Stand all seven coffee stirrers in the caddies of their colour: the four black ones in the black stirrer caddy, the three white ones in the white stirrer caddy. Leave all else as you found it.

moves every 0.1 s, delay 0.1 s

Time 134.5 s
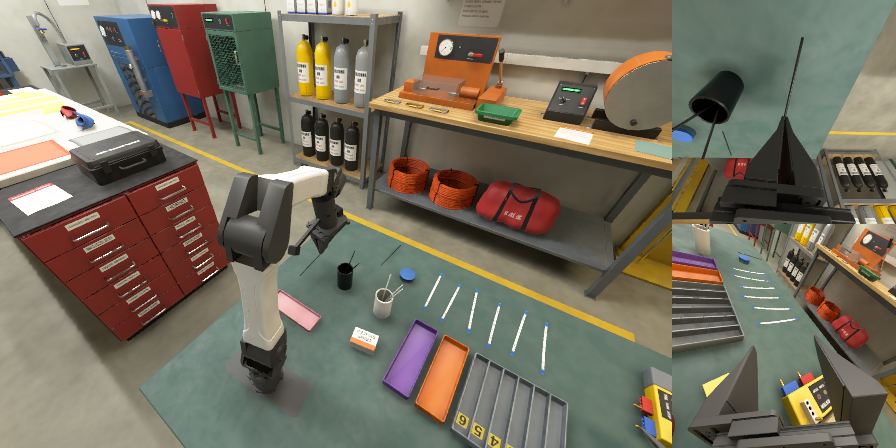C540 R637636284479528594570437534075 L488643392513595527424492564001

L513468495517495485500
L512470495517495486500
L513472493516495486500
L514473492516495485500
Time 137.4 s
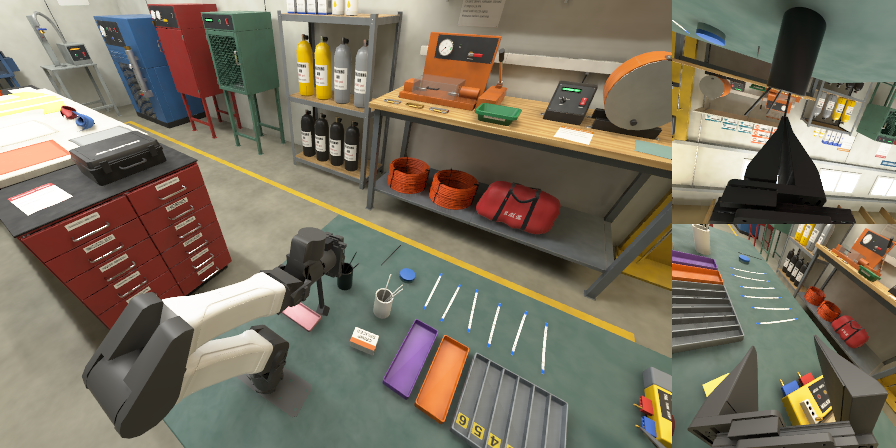C540 R637636284479528594570437534075 L503636378547527584412512546001

hold
hold
hold
hold
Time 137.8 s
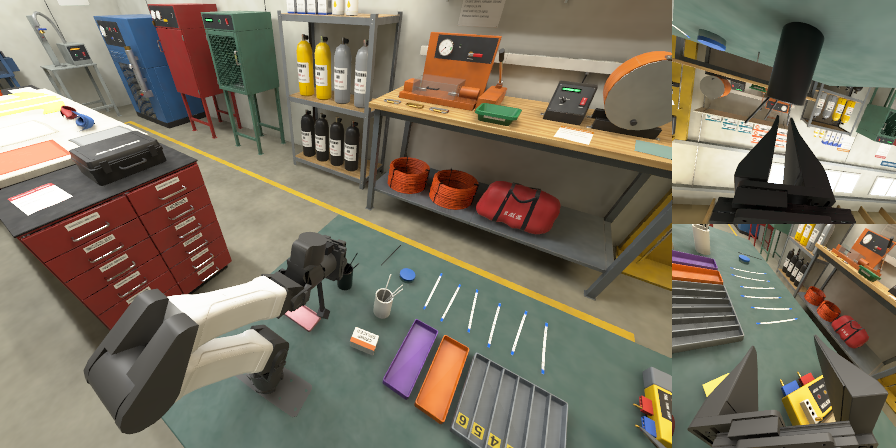C540 R637636284479528594570437534075 L503637378548527584412512546013

L498493501499499502500
L495485503498499504500
L496474504496499507500
L497467505493500509500
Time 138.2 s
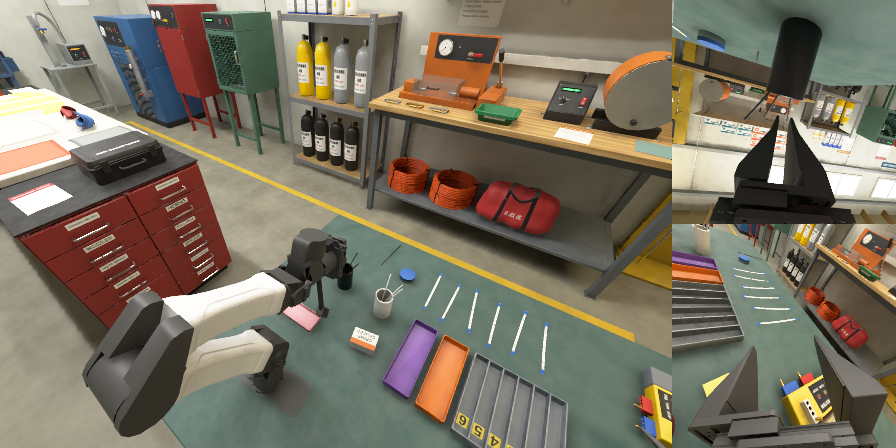C540 R637636284479528594570437534075 L503634378546532583411509545013

L502468507490501511500
L509475508486503513510
L516486510484504514500
L521494511483504514500
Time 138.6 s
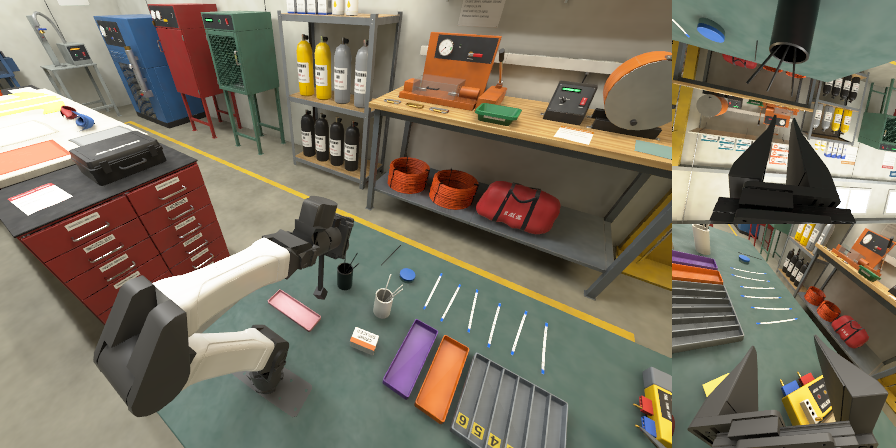C540 R637636284479528594570437534075 L505625382542549577412504546023

L527501513483505514500
L531507515483506514500
L533513517483506515500
L533519518483505515500
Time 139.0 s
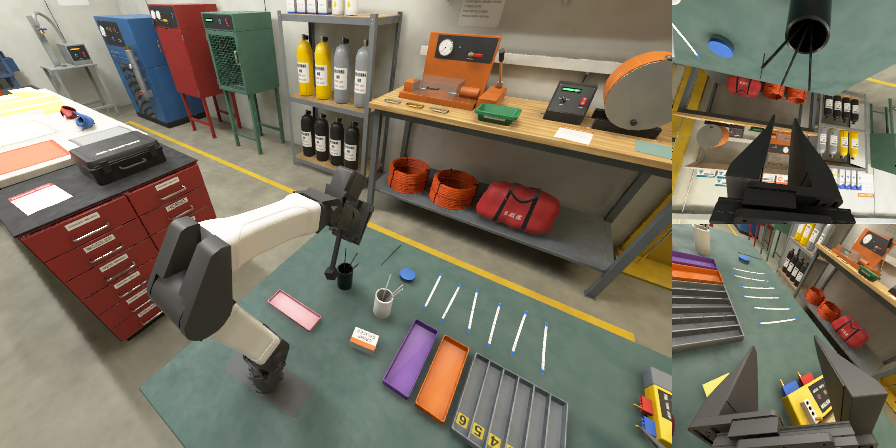C540 R637636284479528594570437534075 L515626387537569563414499552023

L535526519483505515500
L536533521483505515500
L537539520484506515500
L536543518485506514500
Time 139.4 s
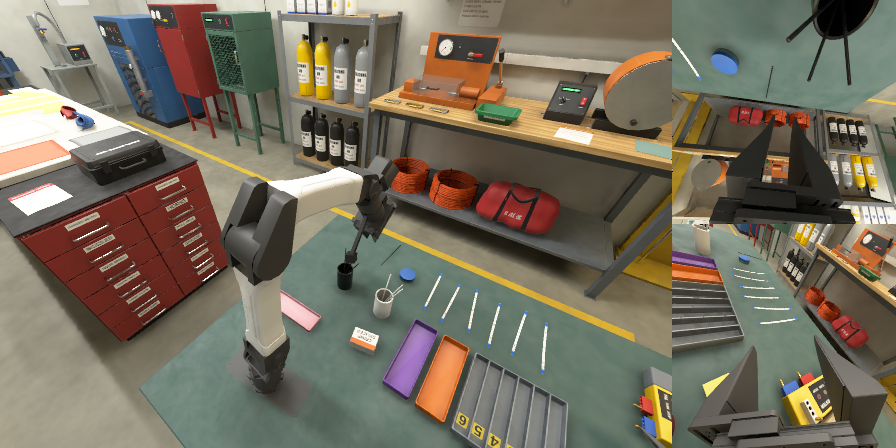C540 R637636284479528594570437534075 L528635394528584546418496557023

L532540514487505512500
L526534511490504509500
L516522506
L508512503496502503500
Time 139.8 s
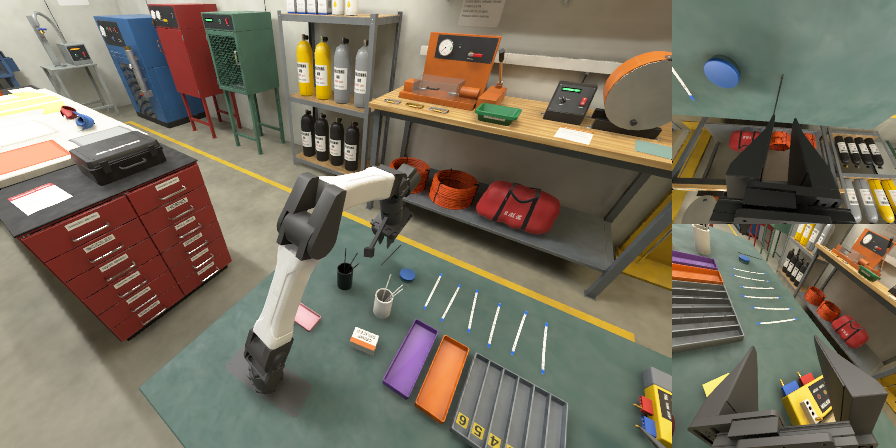C540 R637636284479528594570437534075 L537646399520591535421494561023

L502505500
L502502498499501501500
hold
hold
L501510500499500500494
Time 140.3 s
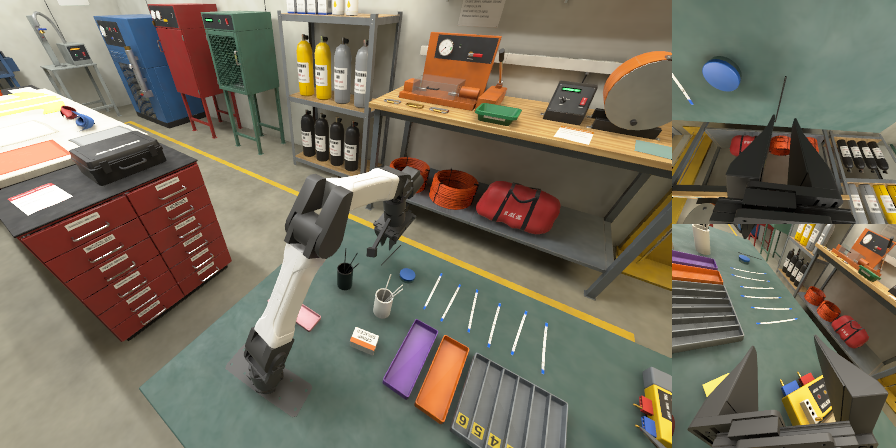C540 R637636284479528594570437534075 L538647399519592534422494562023

L501519501
L502529499
L502534498
L500532500
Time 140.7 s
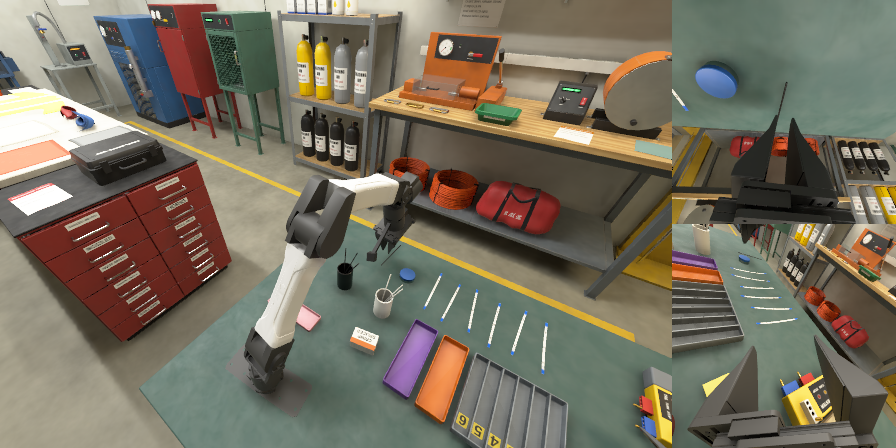C540 R637636284479528594570437534075 L538655399520592533422494562017

L501526501
L502519500
L501515501
L500514500
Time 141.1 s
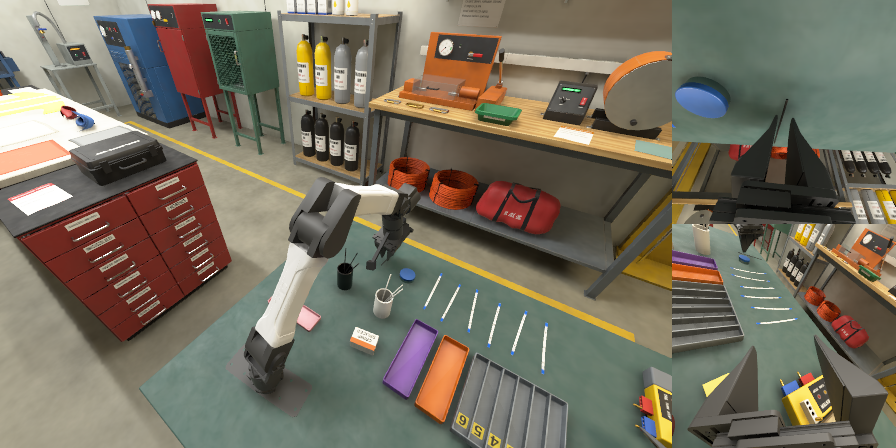C540 R637636284479528594570437534075 L538661400520592534421494562017

L500513499
hold
hold
L500508499499501501495
hold
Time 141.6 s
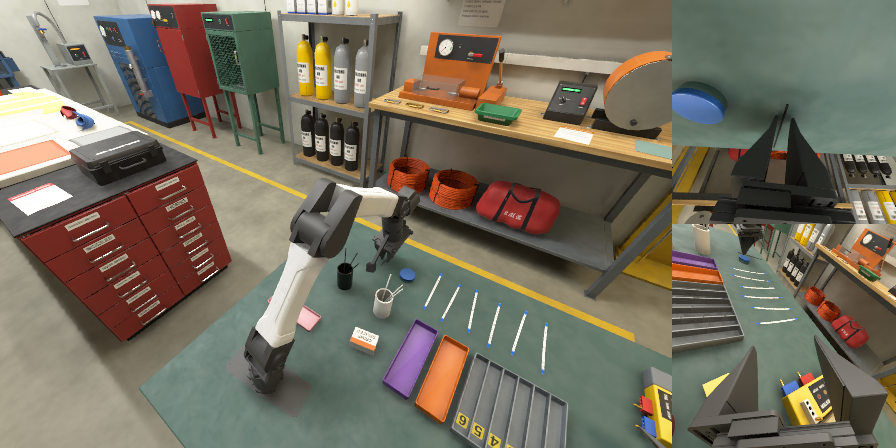C540 R637636284479528594570437534075 L539663400520592534422494562017

hold
L499508500
L500508500500500501487
hold
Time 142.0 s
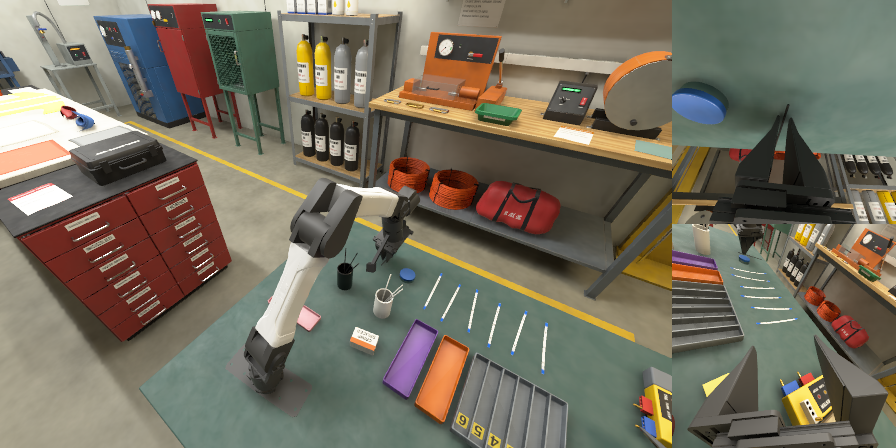C540 R637636284479528594570437534075 L539663400520592533422495562001

hold
L497509500499500501500
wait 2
L500500503497497499500
L500490507495493497500
L500481508492489494500
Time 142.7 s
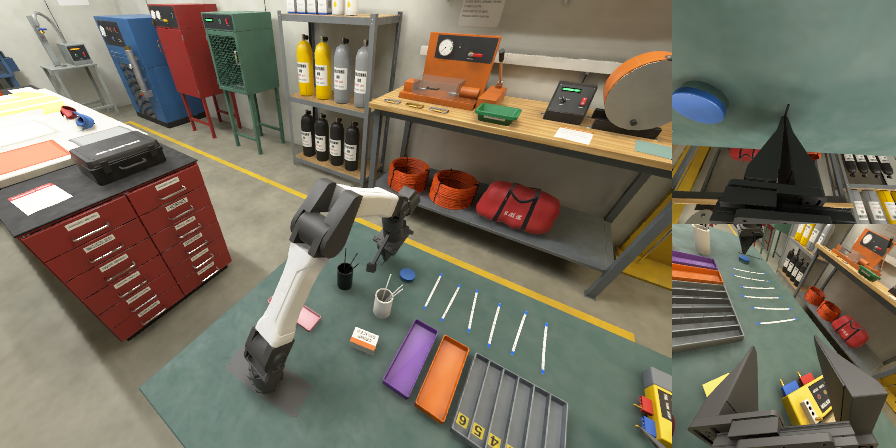C540 R637636284479528594570437534075 L539662401520592532421496561001

L500475507489486491500
L497473503487484490500
L495473499486484490500
L491475494485485491500
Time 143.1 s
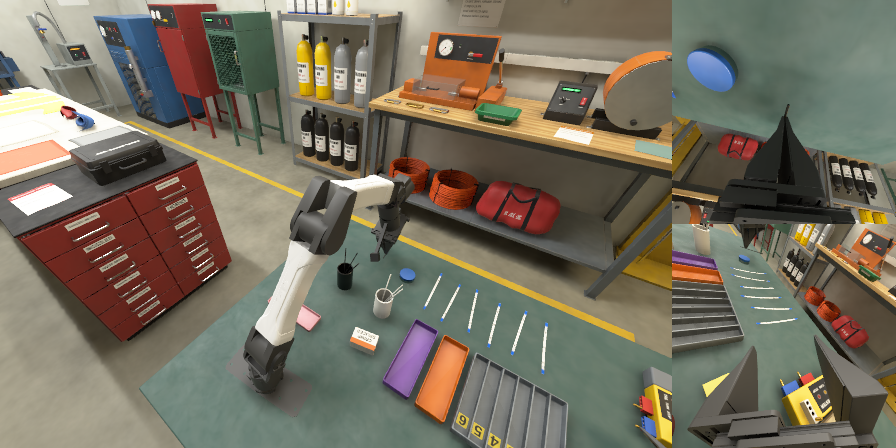C540 R637636284479528594570437534075 L538654403525594524412511547001

L489476490484485492500
L488475486484485492500
L488472485485485492500
L488470484486485491500
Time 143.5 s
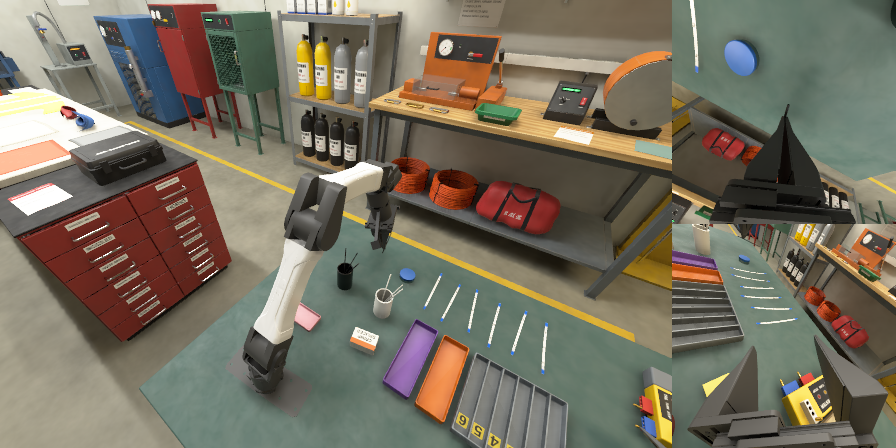C540 R637636284479528594570437534075 L534647399530595511407527527001

L489469484486484491500
L487470482485484491500
L485471480484485492500
L484472480484485492500
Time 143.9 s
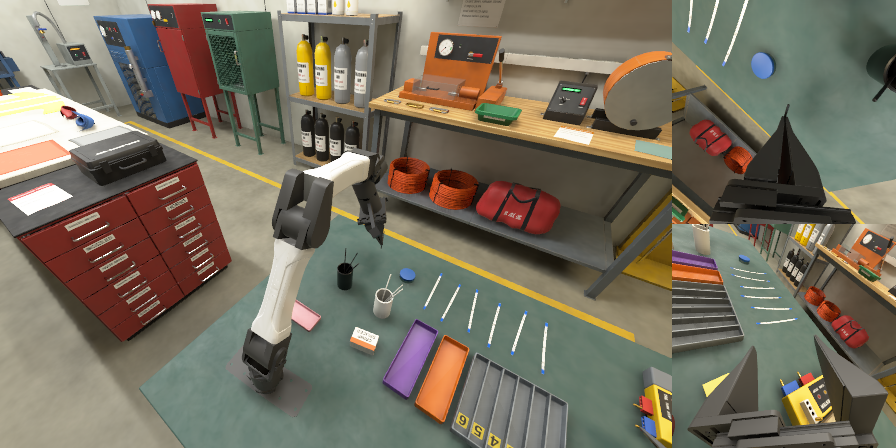C540 R637636284479528594570437534075 L530637393539592501408539504001

L486472481484485492500
L487472481484484492500
L488472482484484493500
L487473482484485493500
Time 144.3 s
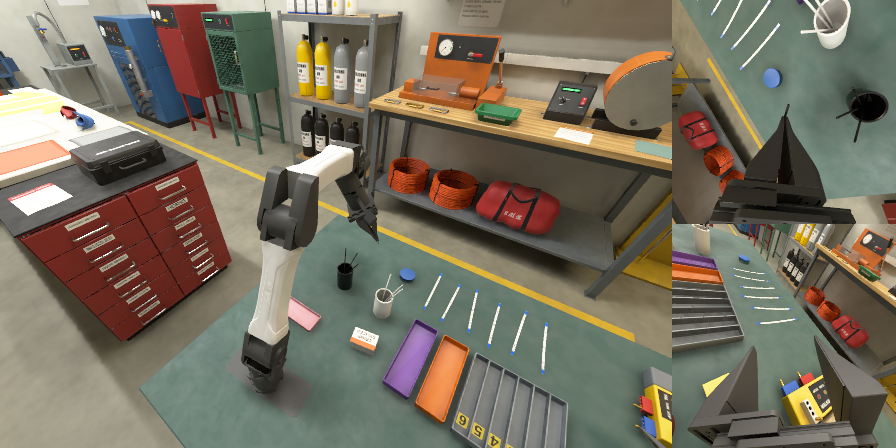C540 R637636284479528594570437534075 L526628387548587492413545479001

L488473482484485492500
L487474482484484492500
L487474482485484492500
L487475482485484492500
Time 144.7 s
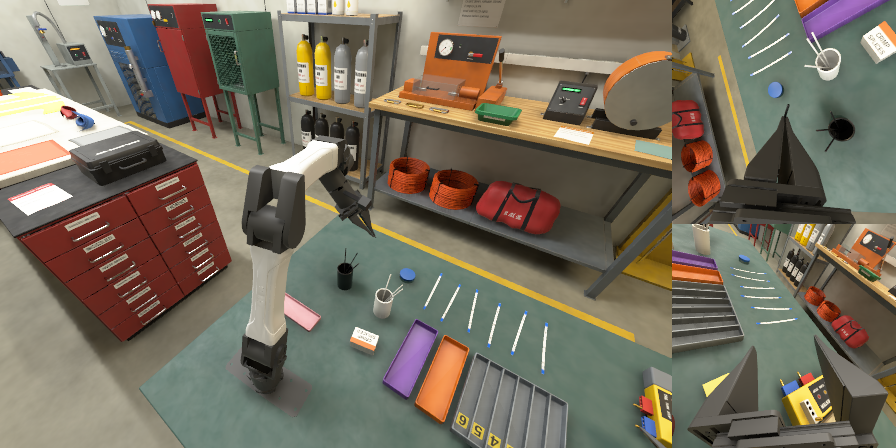C540 R637636284479528594570437534075 L521619381557581485423546456001

L487477483485485492500
L489481486487487493500
L492486489489490495500
L495491493493493497500
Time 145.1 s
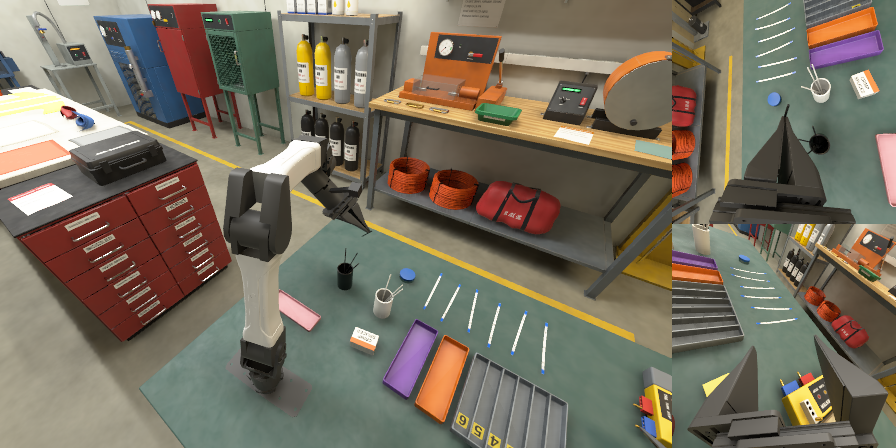C540 R637636284479528594570437534075 L517612376566573483436543436001

hold
hold
hold
L496496496496496497500
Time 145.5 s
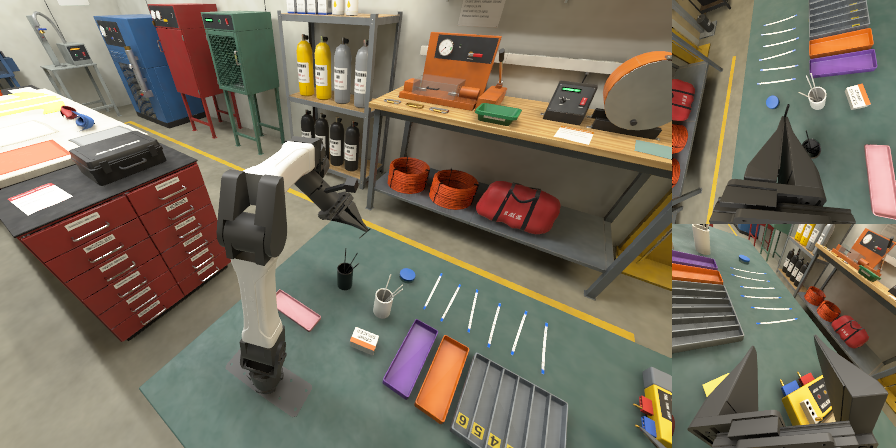C540 R637636284479528594570437534075 L516611375568571483439541432001

L493493493492492496500
L490493492488488494500
L490494493485486494500
L489498494484485493500
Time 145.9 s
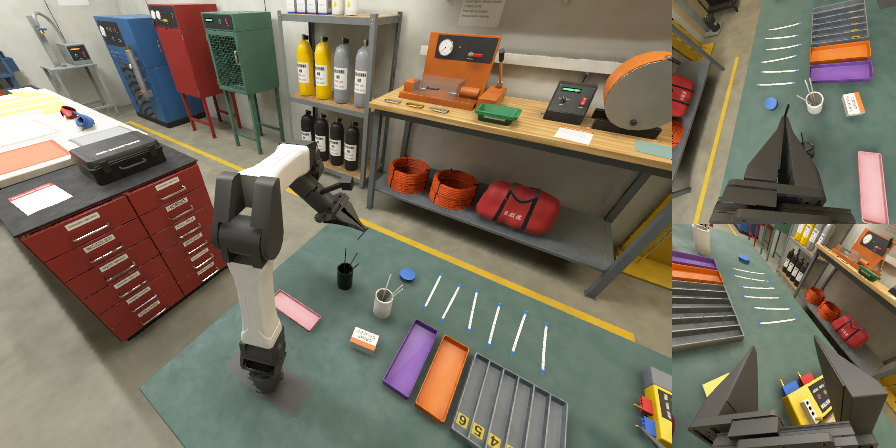C540 R637636284479528594570437534075 L514610373573566483448537423001

L489501496483484493500
L489506498483484493500
L489511501483484493500
L492518505483485492500
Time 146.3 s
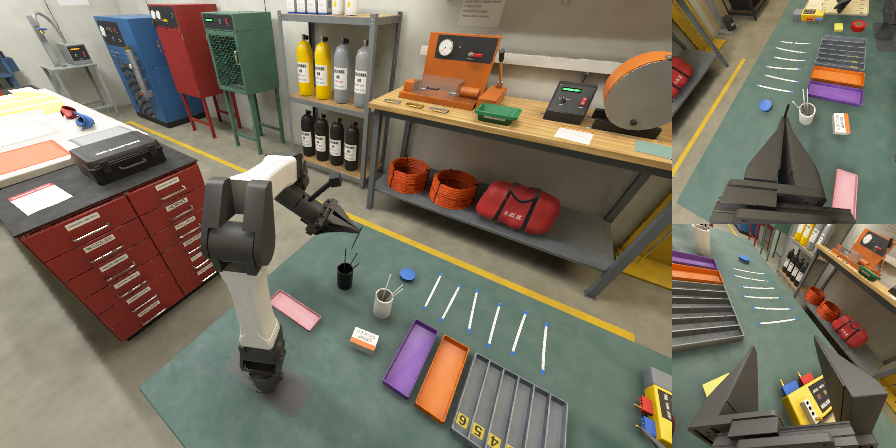C540 R637636284479528594570437534075 L510611372581557484466523409001

L494524507484486492500
L497528507488490493500
L498532507492493495500
L497536506495497497500
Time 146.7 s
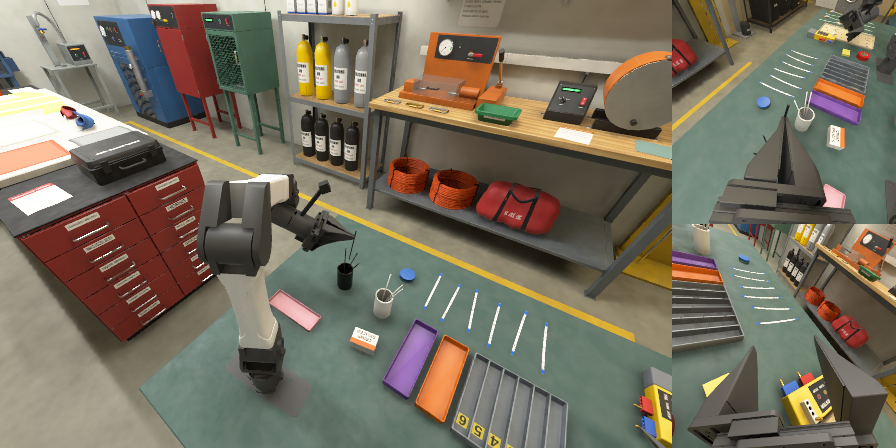C540 R637636284479528594570437534075 L508619374587548488481509402001

L496538504
L496538503498499499500
L497535503
L498530503
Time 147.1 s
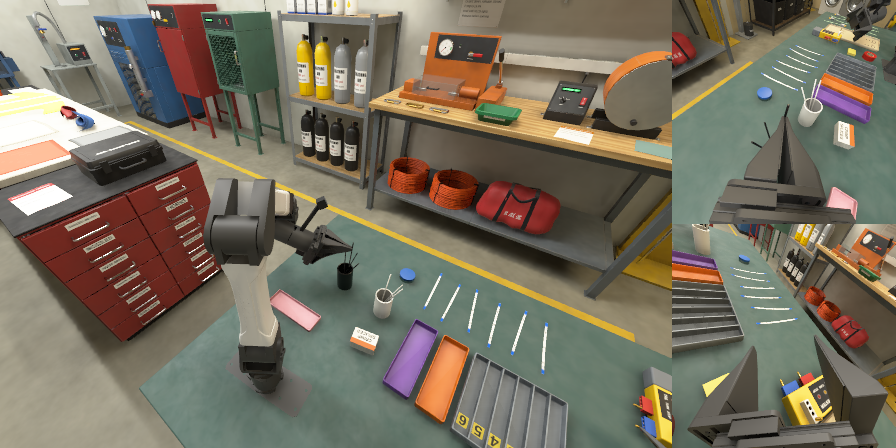C540 R637636284479528594570437534075 L507632375588546488483506402001

L499524502
L499518501
L498514500500500499512
L499509500
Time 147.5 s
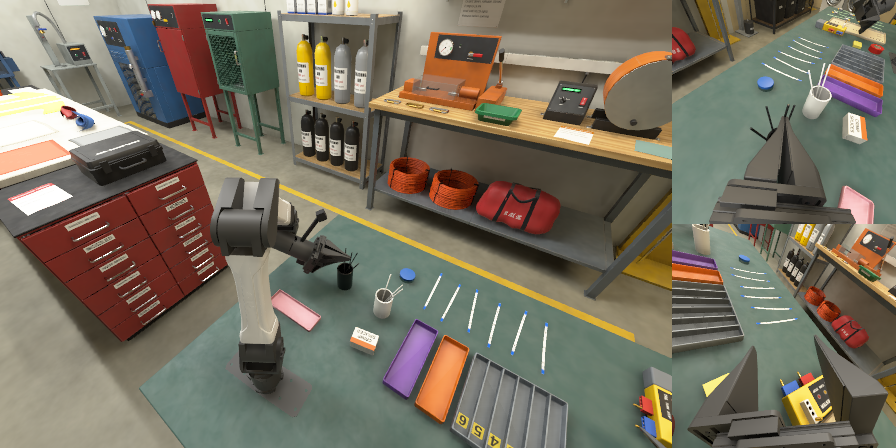C540 R637636284479528594570437534075 L506640376588546488483506402001

hold
hold
hold
hold
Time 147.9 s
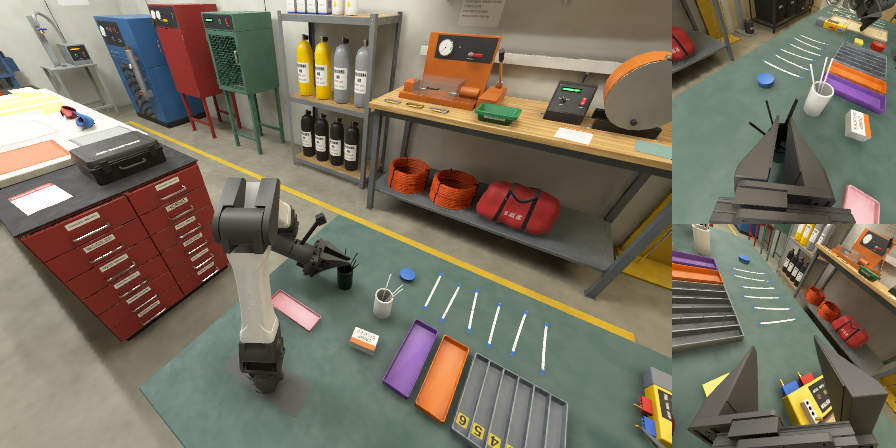C540 R637636284479528594570437534075 L506641376588546488483506402013

L495489500500499500500
L490476500501498501500
L486457503502498504500
L485446509503498506536
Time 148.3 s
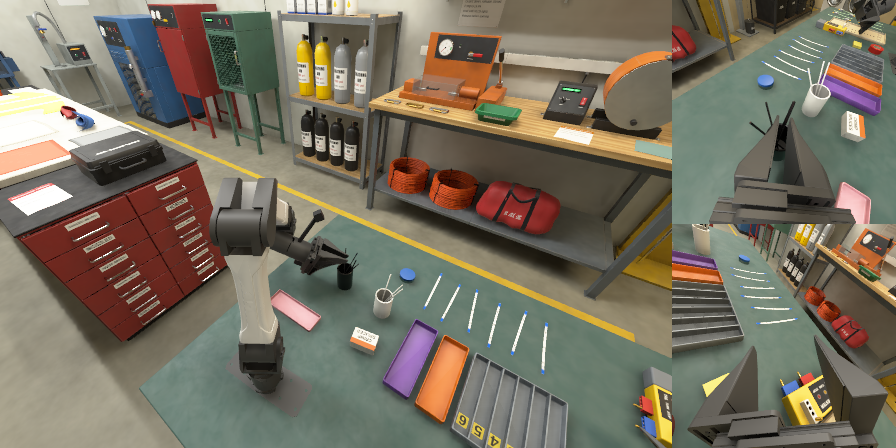C540 R637636284479528594570437534075 L504635376587547489485506401013

L487448523503500509500
L492461537501501511500
L501481550501502513500
L509499557500501512500
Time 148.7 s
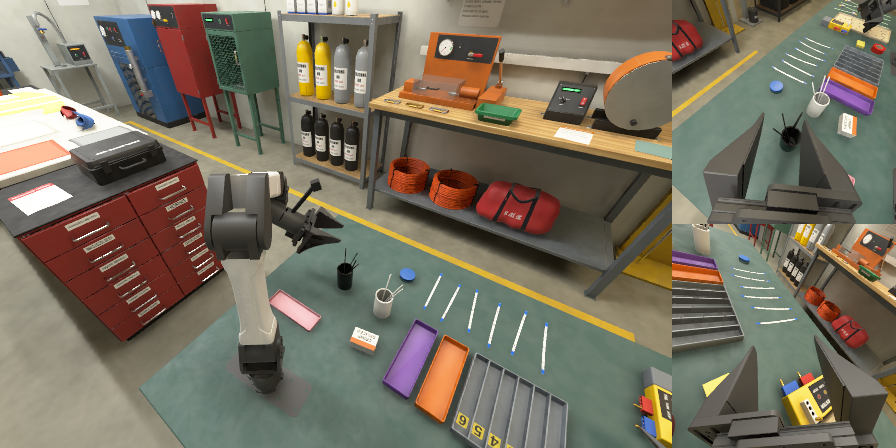C540 R637636284479528594570437534075 L501621387581558491484507402049

L514511552500500511500
L515514541500500508500
L510511525
hold
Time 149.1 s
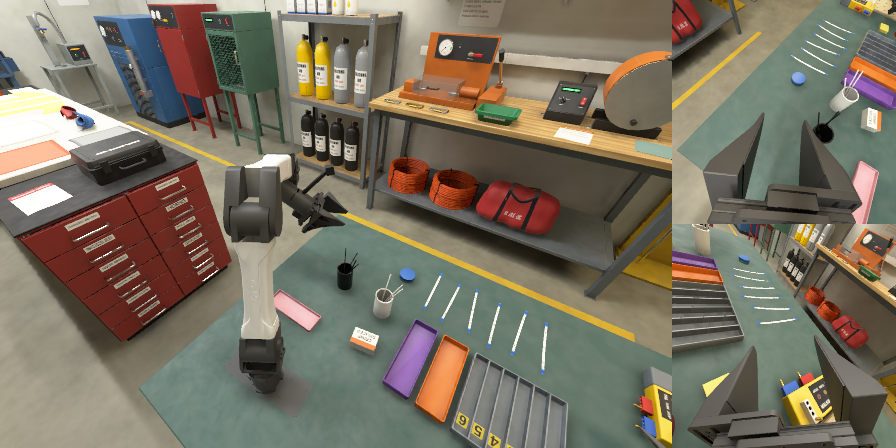C540 R637636284479528594570437534075 L505624402575566491483506402049

hold
hold
hold
hold
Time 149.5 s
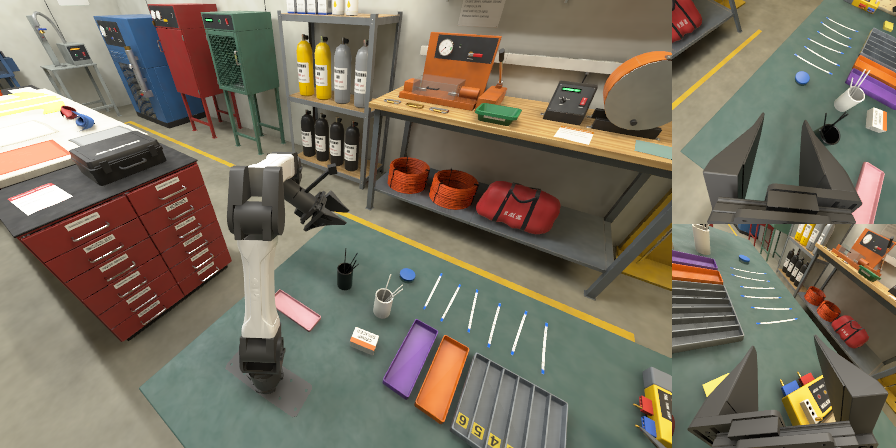C540 R637636284479528594570437534075 L505624403575566491483506402049

hold
hold
hold
hold
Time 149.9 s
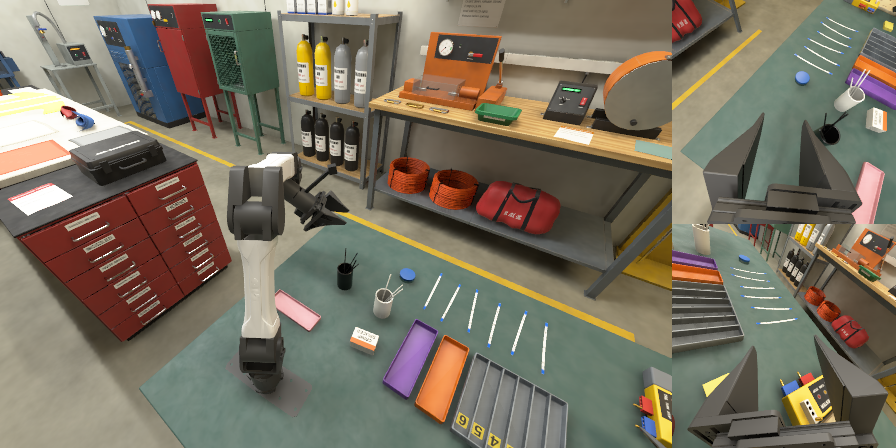C540 R637636284479528594570437534075 L506624403575566491483506402049

hold
hold
hold
hold
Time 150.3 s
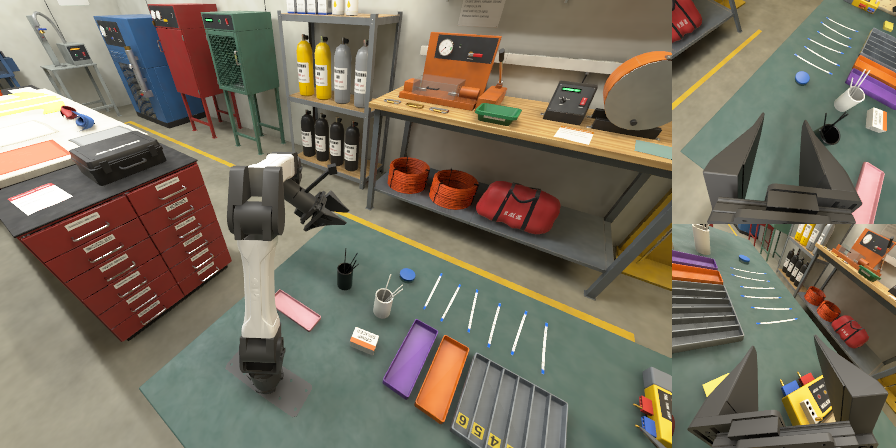C540 R637636284479528594570437534075 L506624403575566491483506402049

done
